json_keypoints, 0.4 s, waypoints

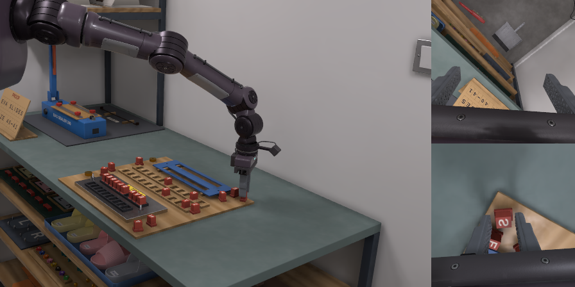R 291 -726 41, 0 -1 -100, -99 15 0, 31. L 442 319 364, 0 0 -100, 0 100 0, 110. Base. Camera -1256 -801 683, 95 10 -31, 13 -99 5
{"right": {"points": [290.7, -725.3, 160.6, 315.8, -730.1, 40.7, 265.6, -722.2, 40.6]}, "left": {"points": [442.5, 318.6, 484.4, 442.4, 383.8, 364.5, 442.3, 253.8, 364.3]}, "base": [0.0, 0.0, 0.000]}

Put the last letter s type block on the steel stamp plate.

{"right": {"points": [290.6, -725.5, 154.2, 315.6, -730.5, 34.2, 265.4, -722.6, 34.2]}, "left": {"points": [442.5, 318.9, 484.3, 442.6, 384.0, 364.4, 442.5, 254.0, 364.2]}, "base": [0.0, 0.1, 0.000]}
